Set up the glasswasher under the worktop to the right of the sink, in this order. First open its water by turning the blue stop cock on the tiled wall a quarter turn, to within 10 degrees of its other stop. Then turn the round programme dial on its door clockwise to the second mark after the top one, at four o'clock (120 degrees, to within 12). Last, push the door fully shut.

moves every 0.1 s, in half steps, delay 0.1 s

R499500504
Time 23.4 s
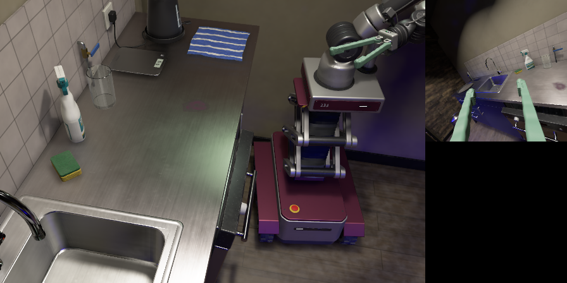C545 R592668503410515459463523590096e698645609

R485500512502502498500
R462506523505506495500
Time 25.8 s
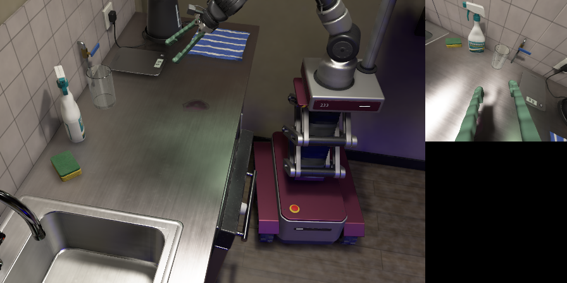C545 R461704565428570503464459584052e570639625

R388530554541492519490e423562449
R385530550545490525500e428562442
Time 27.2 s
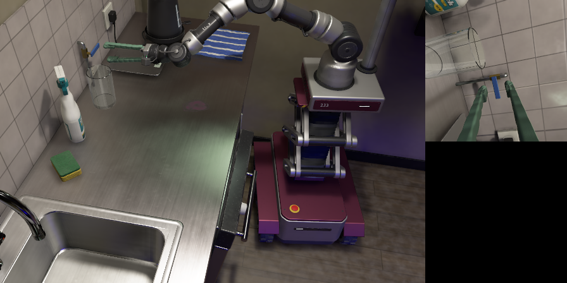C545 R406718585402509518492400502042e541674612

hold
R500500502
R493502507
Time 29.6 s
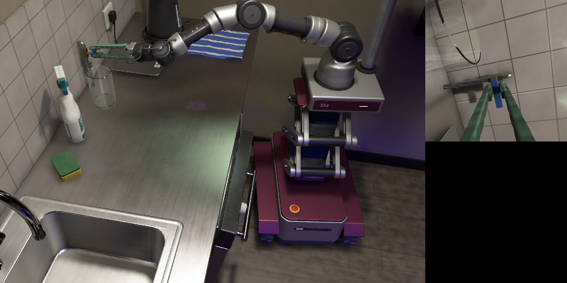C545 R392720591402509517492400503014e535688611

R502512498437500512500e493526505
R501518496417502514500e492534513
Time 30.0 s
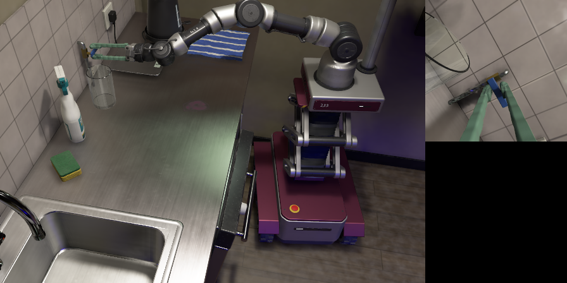C545 R391721591401507514501411546020e533692617

R500526484403498514500e488546501
R500524480403498514500e492536483
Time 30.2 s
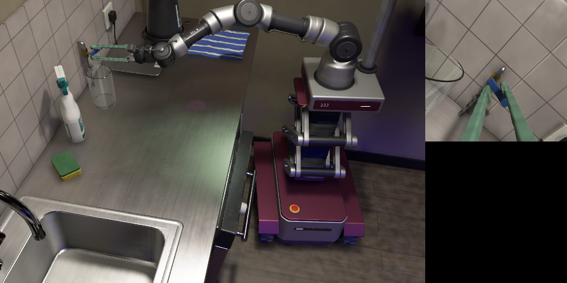C545 R391722591401504512506431572020e533696620

R499522476405498514500e495524462
R499518474403496512500e495518456
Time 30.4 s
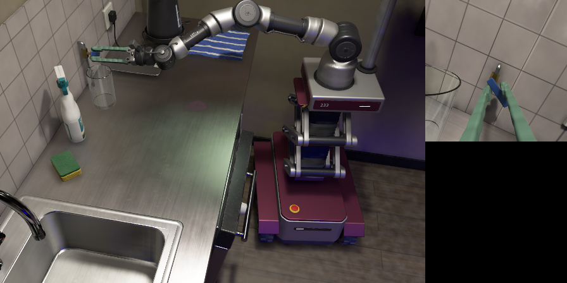C545 R391723590401502511509456589020e532697619

R499514472411496511500e498516454
R499510474424496507500e498512452
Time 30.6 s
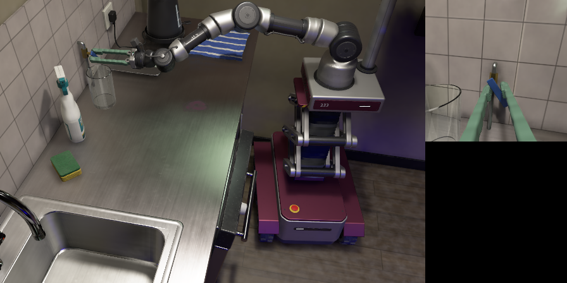C545 R391724589401500511511487599020e532697617

R499508474442496503500e498508450
R499506474456498501500e501512458
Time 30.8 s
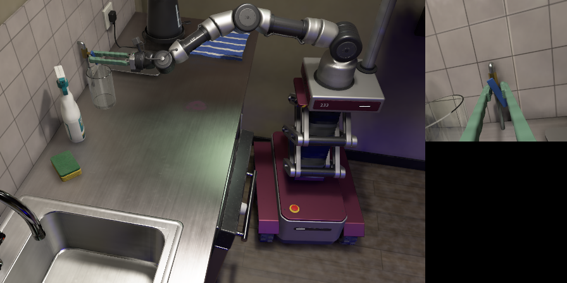C545 R391724588401499510510508599020e532697614

R499506476470498502500e500516466
hold
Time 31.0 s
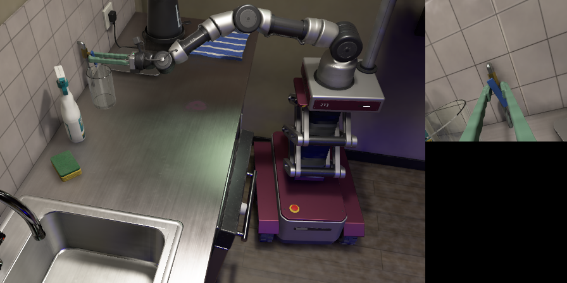C545 R391724587401499511510519598020e532697613

hold
hold
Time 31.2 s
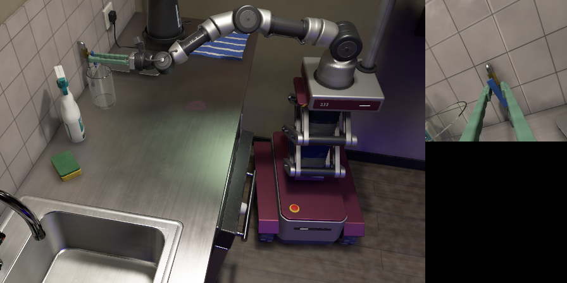C545 R391724587401499511510520597020e532697612

R499504476476496501500
R499504474462496501500e499508476
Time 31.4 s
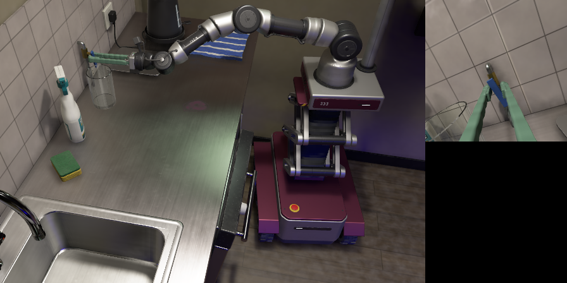C545 R391724587401499510510522597020e532698611

R499502472460498501500e501506478
R499502474466498502500e502504484
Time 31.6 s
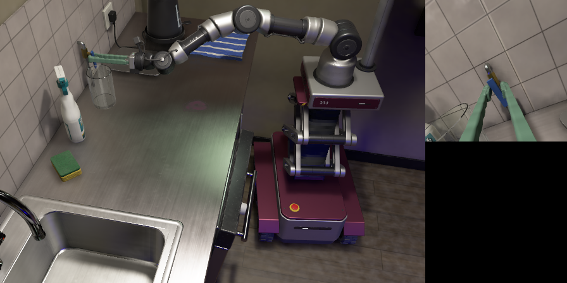C545 R390725587400500510509533594021e532698609

R501502476474498501500
R501502476
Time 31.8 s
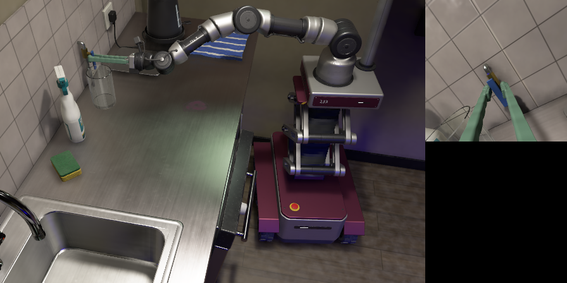C545 R390725586400500509508540591021e532698607

hold
R501502474
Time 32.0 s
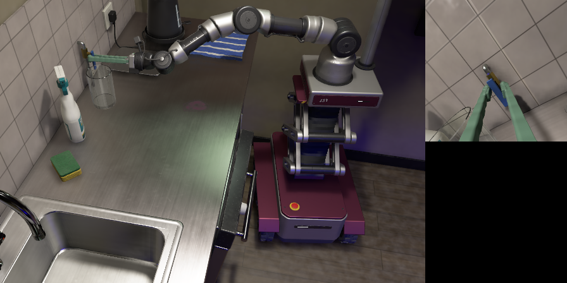C545 R390725586400500509509541591021e532699606

R501502478494498501500
R502502484514498498500
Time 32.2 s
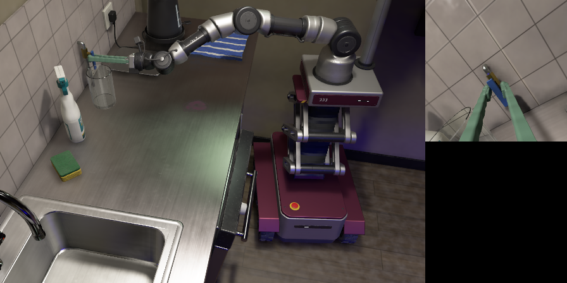C545 R390725586401500510509541591021e532699606

R503504490540498495510
R503504496550498494505
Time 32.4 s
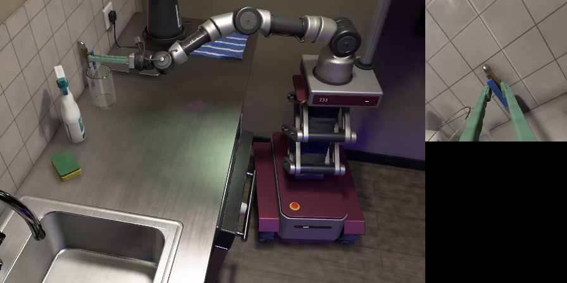C545 R390725586400500510509532594019e533698604

R504502501546498496500
R499500508528500499500
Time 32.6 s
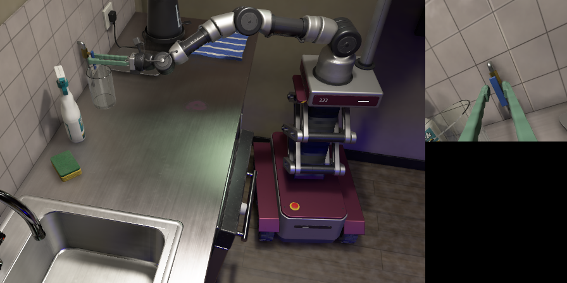C545 R391725586400500509509514599027e533696604

hold
hold
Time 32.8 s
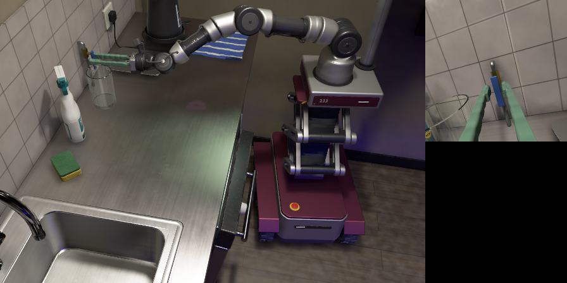C545 R391725585400500509509505599026e533696604

hold
hold
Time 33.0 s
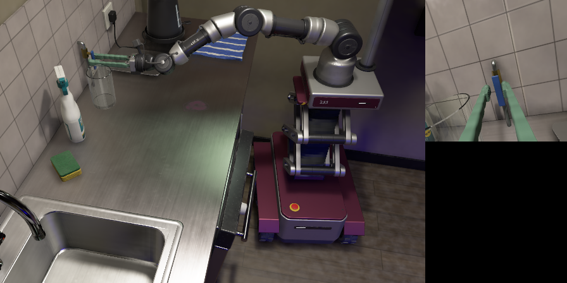C545 R391725585400500509509505599026e533695606

R499498510
hold
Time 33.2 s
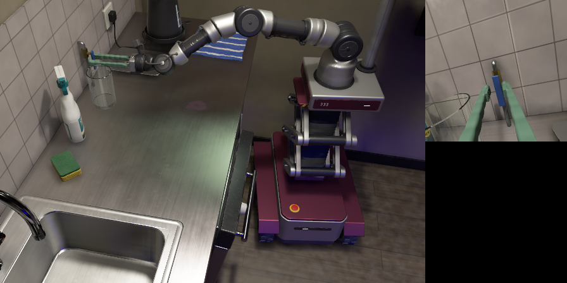C545 R391725585401499510510504599028e533694608

R499498512
hold
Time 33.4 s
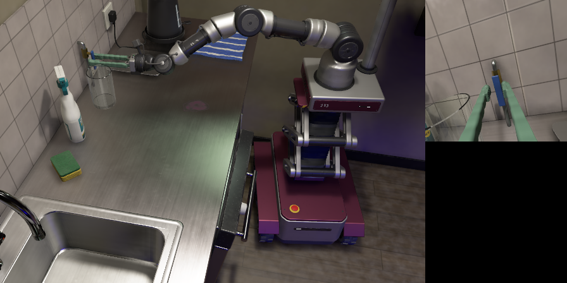C545 R391725586400500509509505599026e533694608

hold
hold
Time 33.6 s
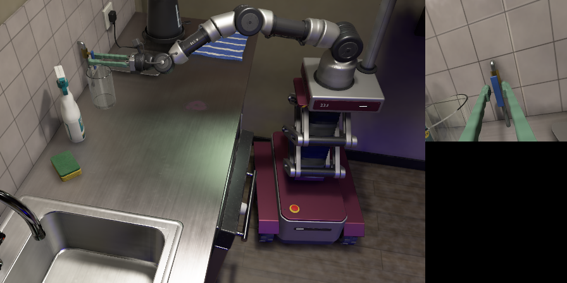C545 R391725586400500509509505599026e533694608

R501498508
R503498508e499508490
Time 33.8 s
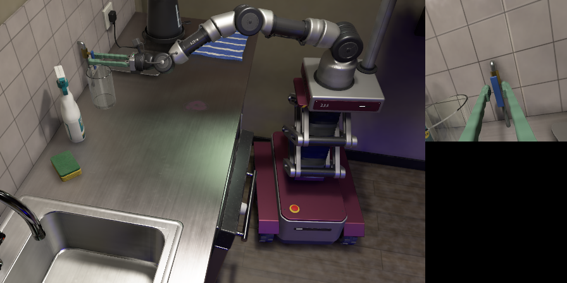C545 R391725586400500509509505599026e534694609

hold
hold
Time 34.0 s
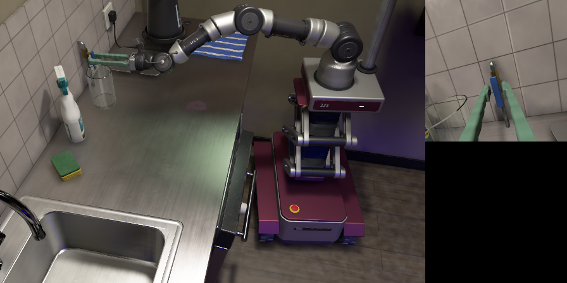C545 R391725587400500509509505599026e533693610

hold
hold
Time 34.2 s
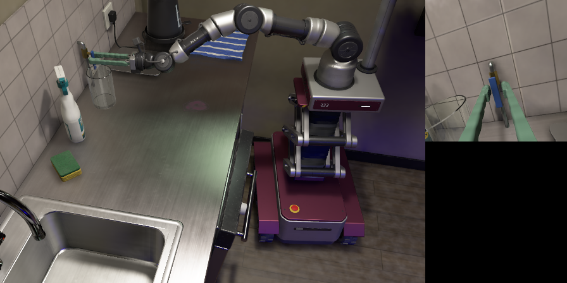C545 R391725587400500509509505599026e533693610

R527488503495502491500
R556478499488506481500
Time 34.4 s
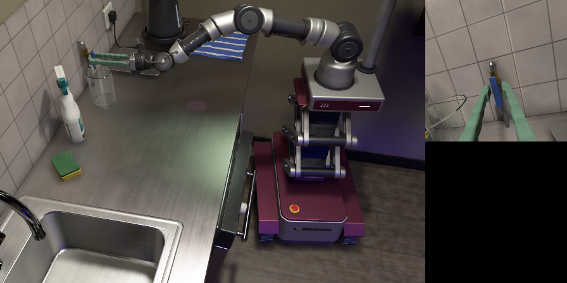C545 R391725587400501509509506599026e534689611

R592466491483510474500
R614466480480512466500e563374484
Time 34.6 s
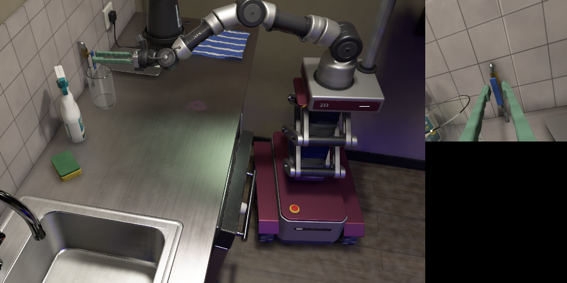C545 R399722586401509511512510599026e540676611

R623470469478512464500e566390480
R624478459478512466506e565408472
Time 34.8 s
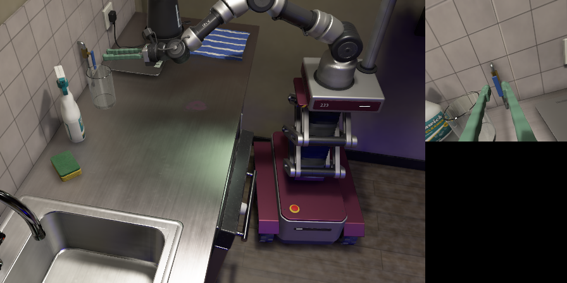C545 R412718582403521514518516597026e547663612

R625484448478512468500e562424466
R622488443480510470500e556440463
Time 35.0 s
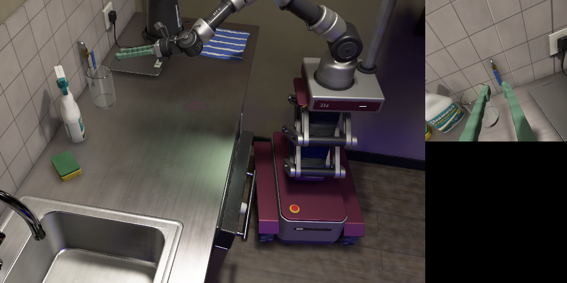C545 R425716577407534515523522595032e555653611

R617496437480510472500e546456462
R616500431481510474500e538468461
